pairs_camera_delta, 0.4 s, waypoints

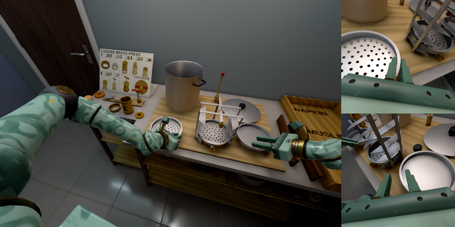R 372 121 582, -53 0 85, 76 -44 48, 36. L 36 110 665, 56 2 83, 73 46 -51, 9. Base. Camera 1412, 0 -73 -68

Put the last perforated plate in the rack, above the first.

R: position x=+0 y=+0 z=+0 | L: position x=+75 y=+70 z=-119 rotation rx=+0.2 ry=-2.1 rz=-2.4 grip=-9 | base forward=+0 left=+0 turn_left=+0.0
